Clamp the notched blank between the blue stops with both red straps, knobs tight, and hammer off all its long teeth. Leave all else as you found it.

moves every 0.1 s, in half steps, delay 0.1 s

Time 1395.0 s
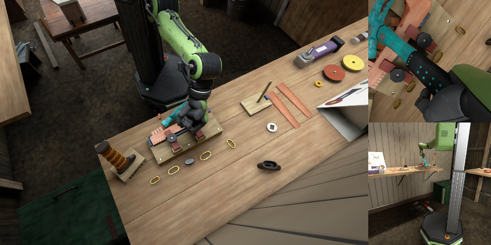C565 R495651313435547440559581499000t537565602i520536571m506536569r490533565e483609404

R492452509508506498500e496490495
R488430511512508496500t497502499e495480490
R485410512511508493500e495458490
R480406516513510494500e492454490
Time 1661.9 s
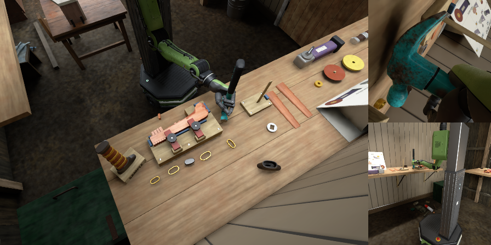C565 R542683346502513401600506503000t512550617i520555623m507540567r491539559e468679446

Rm500502499r499501499
Rt502508497i501490496m500503501r499502501
Rt504527486i504470484
Rt506535479i506464476r500502499
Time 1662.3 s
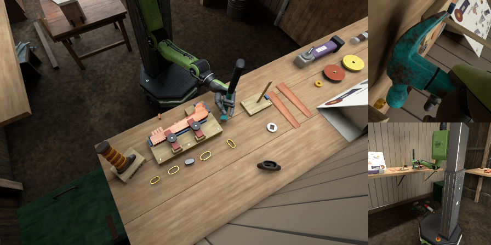C565 R542683346502513401600506503000t514546618i519556624m507540567r490539560e468679446

Rt505526484i506474483m500501498r500501497
Rt506516491i505482490m500500497
Rt506508496i504491497
Rt505501499i503498500m500500497r500501497
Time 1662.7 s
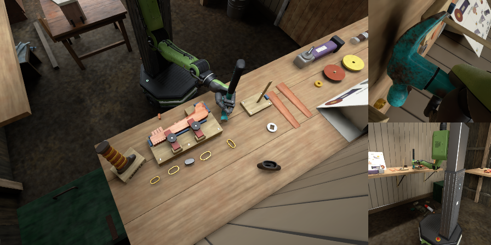C565 R542683346502513401600506503000t510551616i517554622m507541567r490539559e468679446

R493482505507502495500t504493502i502505503
R481460504514508491500t501487504i497511504m500500497r500501497
R464436505521512486500m500502500r499502499
R451422509526516481500t501503499i500495498m500503501r499502501
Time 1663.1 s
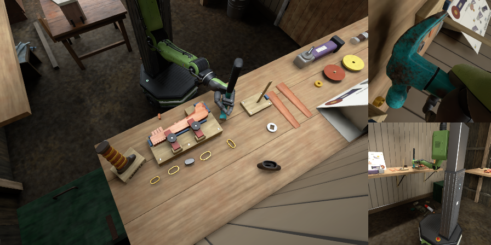C565 R539678346500519402600502500000t514542619i518563626m507539565r491538558e465679445

R439424510528520481500t504524490i504475488m499503502
R427434510528524483500t506536480i507463477m500502500
R417454508525524487500t505528483i500473482r500501498
R411472505520524490500t503510494i498495498m500500497
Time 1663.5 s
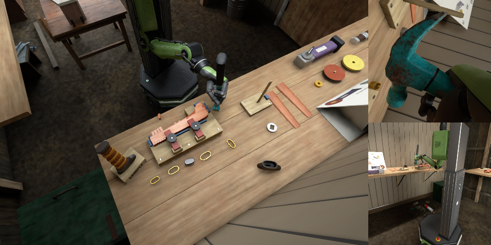C565 R525665348489537408598491485000t514558613i520541615m506541568r490539560e456676439

R406486502516526493500t504504499i501502503m500501498r500501497
R406488500516528493500t504498502i501509505m500501497
R406486500516530491500t502491505i500514507
R408484500516534491500t499483507i498521508m501501497
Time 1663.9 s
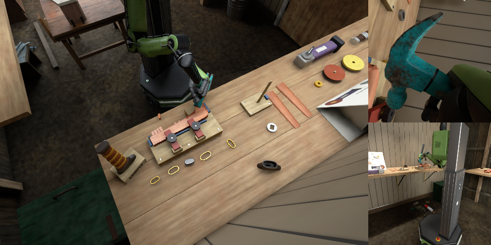C565 R507663348477546414594488468000t513556615i520543618m506541568r490539560e444674436

R418484500516534493500t500484506i499519508
R436486502515530495500t501486505i500517506m500502499r500501499
R461490502511522496500t502504498i501496498m500503500r500502500
Rt504524489i502474487m500503500
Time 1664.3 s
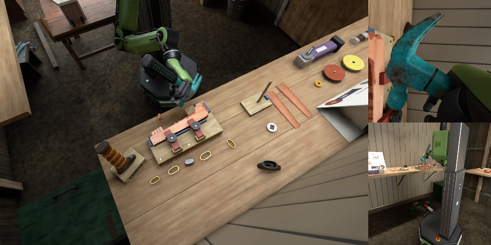C565 R488660348460557428583488445000t512540621i520563626m507541568r490539559e433667431

Rt507536479i505463477m500502499
Rt507529481i509471481m500501498r500501498
Rt507519488i507479489m500500497r500501497
Rt506508496i503500502m500501497
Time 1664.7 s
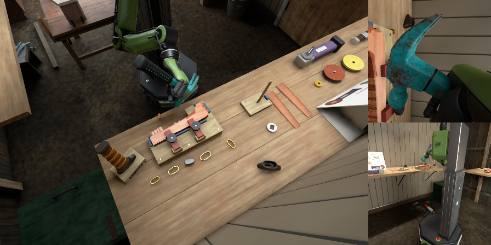C565 R487660348459558429581489443000t509555615i520540614m507541568r490540560e433667431

Rt504501500i501510507r500501497 B500500501
Rt503494503i501515508m500501497r500501497 B500500503
Rt501486505i499520508 B500500507
B500500510
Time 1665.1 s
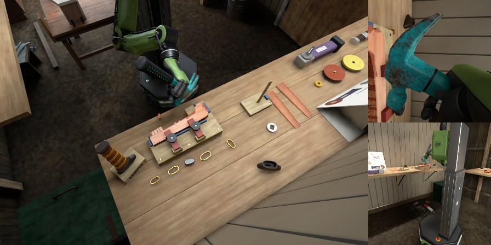C565 R487660348459557429582489443000t511553616i521546620m507541568r491539559e433667431

Ri499510503m500502499r499502500 B500500512
Rt502511496i501488495m500503501r499502501 B500500514
Rt505528487i504470485 B500500515
Rt507535479i505464477m500501499r500501499 B500500517
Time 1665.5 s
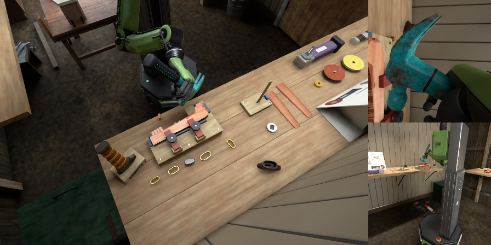C565 R495660349462557428584489447000t513547619i520555623m507541569r490540560e438667429

Rt507526484i507473483m500500497r500501497 B500500517
Rt507517490i506483491 B500500518
Rt505507497i502505505r500501497 B500500517
Rt504500500i501511507r500501497 B500500516
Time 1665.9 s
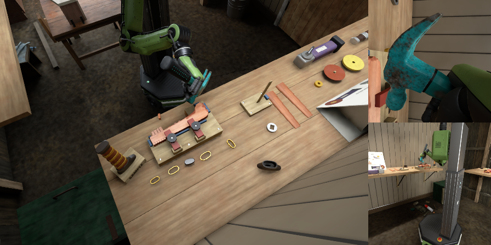C565 R503660351465557426586489450000t509554616i520540615m507541569r490539560e442667428

Rt503493503i501516508 B500500514
Rt501487505i499519508r500501497 B500500513
Ri500517507r500501498 B500500511
Ri500508503m500502499r499502500 B500500509
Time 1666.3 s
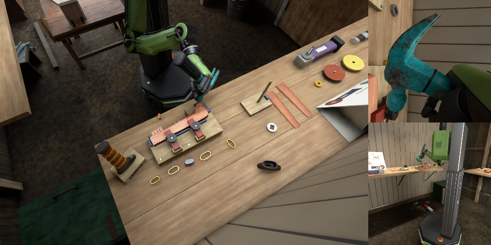C565 R511660353468557425588489454000t511545620i520559626m507540568r491539559e448667427

Rt502512496i501487495m500503501r499502501 B500500506
Rt505529486i504469484
Rt507535478i505464476m500501499r500501499 B500500502
Rt507524485i507475484m500500497r500501497 B500500505
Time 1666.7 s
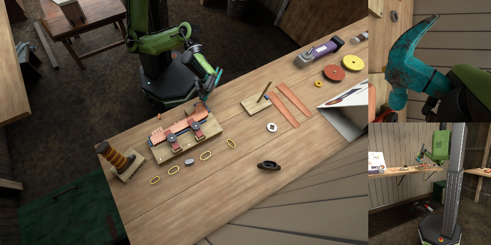C565 R514660353469557424589489456000t508551617i517552622m507541570r490540561e449667427

Rt507514492i503490495 B500500510
Rt505506498i502507506r500501497 B500500513
Rt504500501i502512508r500501497 B500500514
Rt503492503i501517508 B500500513
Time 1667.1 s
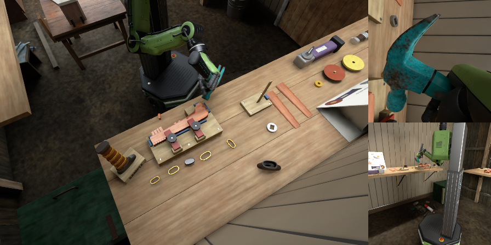C565 R518660354471557423590489458000t509553617i519541617m507541569r490539560e451667427

Rt501488504i500518507 B500500509
Rr500501499
Ri498506501m500502499r500502500
Rt503513496i501485494m500503500r499502501
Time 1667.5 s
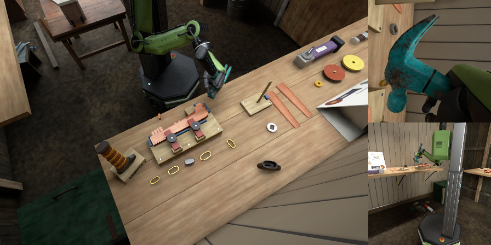C565 R523660356473557423591489460000t511543620i520561626m507540568r491539559e454667426

Rt505529486i504469484
Rt507534479i505466477m500501498r500501499
Rt507525484i505474483m500500497r500501497
Rt507515491i504490495m500500497
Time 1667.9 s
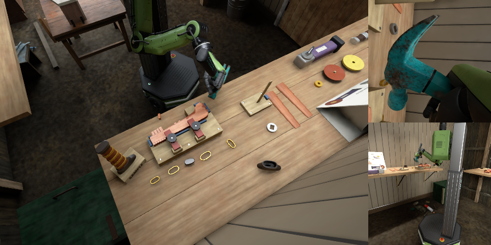C565 R523660356473557423591489460000t508554617i518545619m507541569r490540561e454667426

Rt505507497i502504505r500501497
Rt504501500i502510507r500501497
Rt503494503i501515507
Rt501489504i499517507
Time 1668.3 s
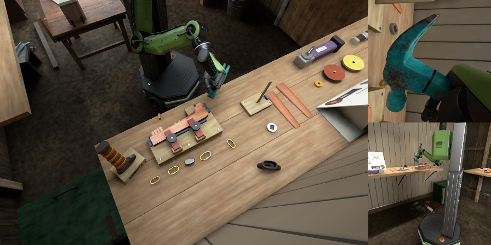C565 R523660356473557423591489460000t511553617i521545620m507540569r490539559e454667426

R499498502500500500500i499514505r500501499
Rm500502499r500502500
R499500502t503512496i502487495m500503500r499502501
R483506493501504507500t505528486i504471484
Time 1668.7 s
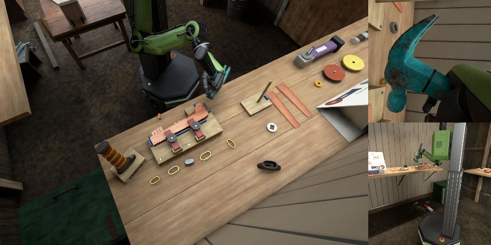C565 R522660355473557422591489460000t511543621i520560626m507540569r491539560e453667426

R463514480503510514500t507535479i505465477m500501499r500501499
R443518470504514521500t507526484i506474483m500500497r500501497
R432520465505518524500t507516491i504490495m500500497
R426518465504518526500t505508496i503504504r500501497
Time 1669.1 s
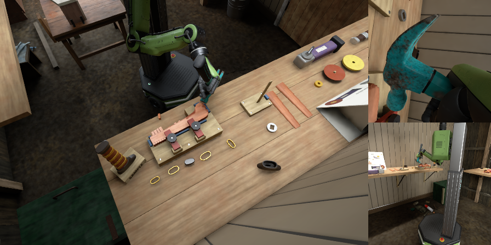C565 R512663350461554425589500454000t509554617i520539615m507541569r490540560e448663424

R423514466504518526500t504502499i502509506r500501497
R422508470504518526500t503494502i502514507
R423504472505518524500t500489504i499517507
R432500476504516521500r500501499
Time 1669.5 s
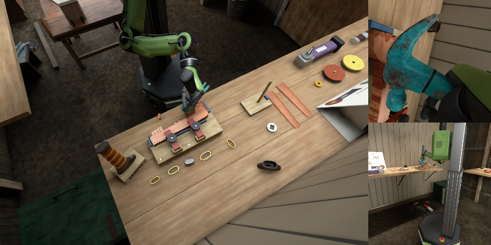C565 R497666344444547432581516444000t511552617i521547621m507540569r490539559e443659422

R447498482504514517500i499506502m500502499r500502500
R471498492t503513495i502485494m500503500r499502501
Rt506529485i505469483r499502500
Rt507534479i504466477m500501499r500501498
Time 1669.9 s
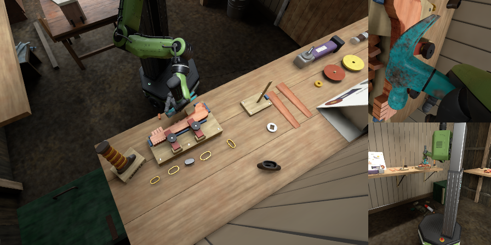C565 R484666340432540439573527437000t511546620i522557625m507541569r491540560e440655420

R506496502501500498500t507524485i505477485m500500497
Rt507515491i504491495m500500497
Rt505508496i503502503r500501497
Rt503502499i502508506
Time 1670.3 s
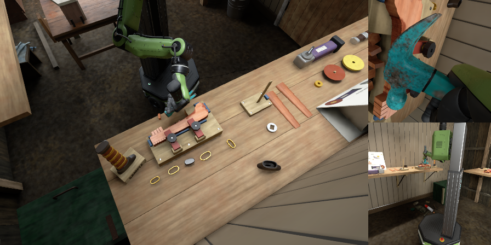C565 R484666340432540439573527437000t509554617i519541616m507541569r491539560e439655420

Rt502494503i502513508r500501497
Rt500489505i499516507
Rt500490504m500501498r499501499
Rt501495502i498504500m500502500r499502500
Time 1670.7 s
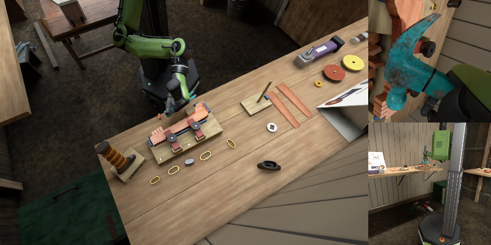C565 R484666340432540439573527437000t511546620i521558626m507540567r491539559e439655420

R508498506t503512495i501486494m500503501r499502501
R540494530504502484500t506528486i504471484
R579490561510504465500t508534478i505466477m500501499r500501499
R604482582512506455500t507524485i505475484m500500497r500501497
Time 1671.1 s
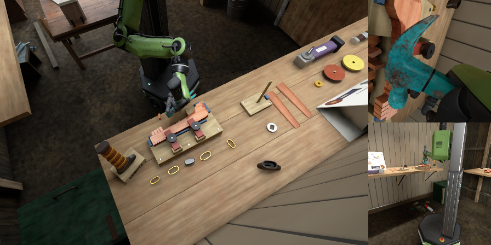C565 R488666343434546440574523437000t508552618i517550622m507541569r490540561e444658421

R606474589513506453500t507514492i503490495m500500497r500501497
R599466591513506453500t505506497i502504504
R587466584513504458500t504500500i502510506r500501497
R502518490500496504500t503492503i501515507
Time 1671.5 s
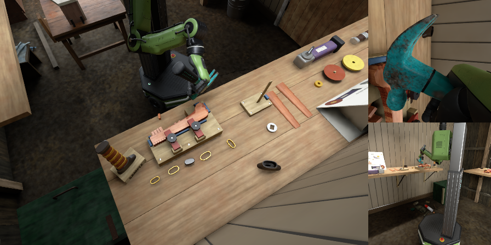C565 R507663359448566446576506435000t509553617i519543618m507541569r490539560e455663423

R388586369485484561500t501490504i499515506
R291612300475476596500i500513505r500502499
R244584298474468604500t501497501i500503501m500502500r500502500
R350530392485478561500t503516493i503481492r499502501
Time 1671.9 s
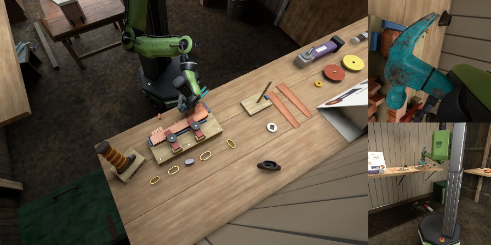C565 R482676335435537434576531442000t511544621i520561626m507540567r491539559e433654421

R544492540507508483500t506531483i505466481m500502500r499502500
R651456604513520438500t507532480i502469479m499502499r500500497
R602440577506518459500t505522487i502483490m500500496
R513444521500514494500t506514492i503493497m500501497
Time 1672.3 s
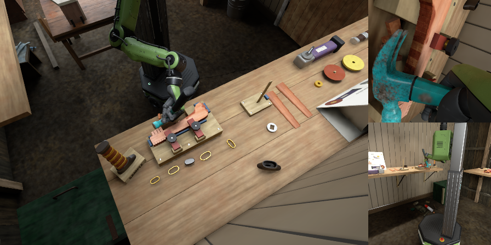C565 R487673340436544437576525441000t509554617i519542617m506540569r490539562e441658422

R476470495t504507496i503501502m500501497r500501497
R483492493502504501500t503500500i503507505
Rt502492503i502514507r500501497
R509496504500500500500t500490504i499514506
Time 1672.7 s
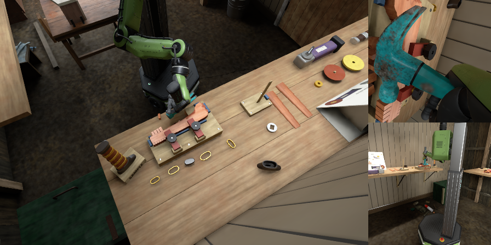C565 R484668339432542440573527437000t511552617i521548622m506540569r491538560e440656420

Rm500501498r500501499
Rt501498501i499501499m500502500r499502500
Rt504517493i502480491m500503501r499502501
Rt507532482i505467480m500502500
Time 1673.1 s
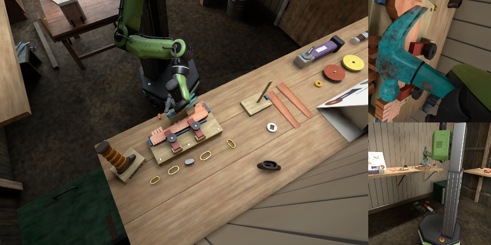C565 R484667340432542439573527437000t511544621i520560627m506540568r491538560e440656420

Rt507532480i503468479m500501498r500501499
Rt505519488i503484490m500501497r500501497
Rt505512494i502493498
Rt504506497i503501503r500501497
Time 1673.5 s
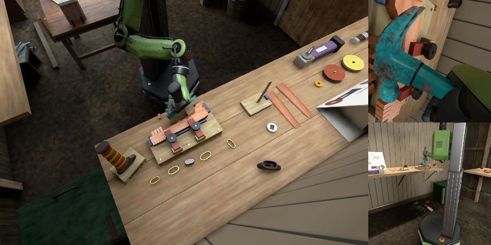C565 R484667340432541439573527437000t509555616i519542617m506541568r490539560e440656420

Rt503499500i503507505
Rt502492503i502513507
Rt500489504i500514506m500501497r500501497
Rm500502499r500501499
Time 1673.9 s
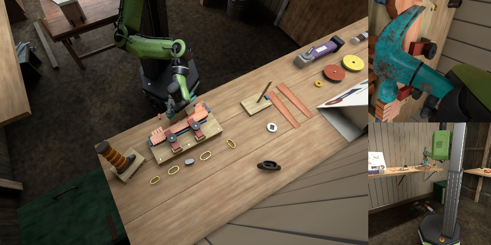C565 R484667339432541439573527437000t511550618i521554625m506540568r491538559e440656420

Rt501499501i499499499m500503500r499502500
Rt504518492i502479490m500503501r499502501
Rt506532482i504466479m500502500
Rt507531480i500470479m500501498r500501498
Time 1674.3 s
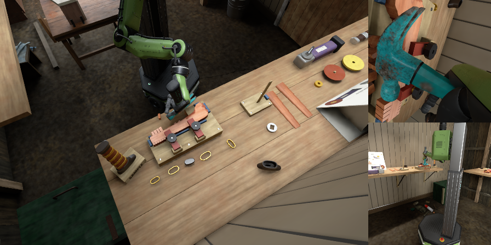C565 R484667339432542439573527437000t513554617i526547622m506541569r490539561e440656420

Rt504517489i501489493m500501497
Rt505510495i502496498m500501498r500501497
Rt504504499i502504503m500501498
Rt503498502i502510505
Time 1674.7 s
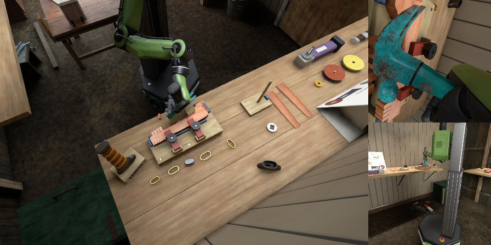C565 R484667339432542439573527437000t510555616i519541617m506541568r490539560e440656420

Rt502490505i501517508r500501497
Rt500487505i500517507
Rt499488505i500515506m500502498r500501499
Rm500503499r500502500
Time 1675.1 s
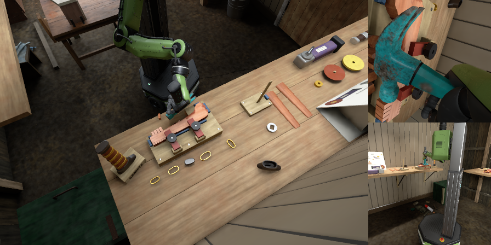C565 R484667339432541439573527437000t510548620i520555624m506540568r491539559e440656420

Rt501501500i500498499m500503500
Rt504519491i502479491m500503500r499502500
Rt507533480i505466480m500502499r499501499
Rt507531479i501470480m500501498r500501498
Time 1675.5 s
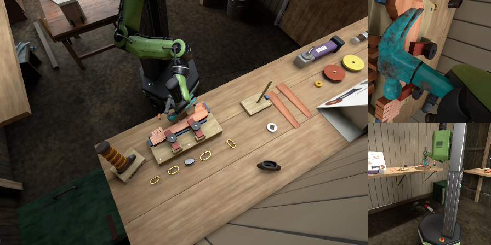C565 R484667339432542439573527437000t513554618i525549621m506541568r490539561e440656420

Rt504517489i502488493m500501497
Rt505510495i502495498r500501497
Rt504504499i503503503
Rt502498502i502509506
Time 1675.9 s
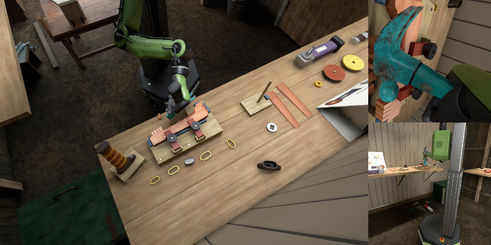C565 R484667339432542439573527437000t510556616i519542617m506541568r490539560e440656420

Rt501490505i502516508r500501497
Rt499487505i500516507
R518488503499496497500t499489504m500502498r500501498
R541470506494486493500m500503500r499502500
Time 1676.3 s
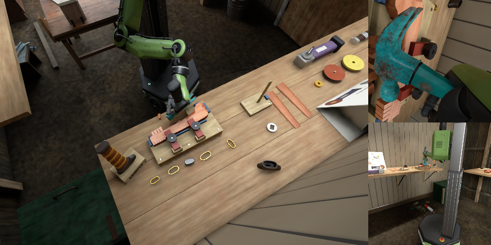C565 R484667339432541439573527437000t510546621i521558625m506541567r491539560e440656420

R566456512489476491500t503514494i502485494
R585454520485466489500t505530484i504469483
R598462525480458490500t507534478i503466477m500502498r500501498
R603478528480454490500t506523485i504478486m500501497
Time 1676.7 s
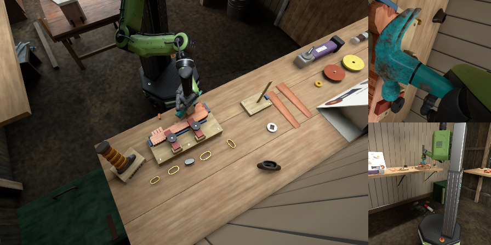C565 R498659341448538424585517450000t509555617i519546619m506542568r490539561e442658421

R605494524483454489500t506515491i504490495r500501497
R609504519483454489500t505508496i504500502
R607518514482456490500t503502500i503506505r500501497
R601536512483460493500t502494502i502512506
